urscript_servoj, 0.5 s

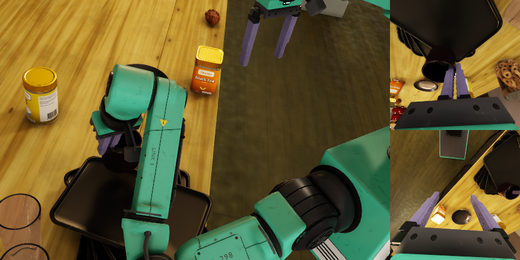R joints 145 -1 -100 66 145 -104 68, 389 60 1241, -1 0 -100, 0 100 0, 80. L joints 2 70 28 128 80 -108 28, 414 383 1069, 35 -1 -94, 1 100 0, 5. Torso joints 757. Camera -160 645 1729, 57 -47 -68, -51 -85 16
servoj([2.5325, -0.0106, -1.7402, 1.1458, 2.5243, -1.8164, 1.1949]) # right
rq_move(0) # right
servoj([0.0353, 1.2285, 0.4962, 2.2398, 1.4024, -1.8805, 0.4896]) # left
rq_move(240) # left
set_torso([0.757])

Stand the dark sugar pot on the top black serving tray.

servoj([2.5306, -0.0123, -1.7410, 1.1433, 2.5227, -1.8160, 1.1932]) # right
servoj([-0.3150, 0.9883, 0.8949, 2.4617, 1.3782, -2.0009, 0.4237]) # left
rq_move(254) # left
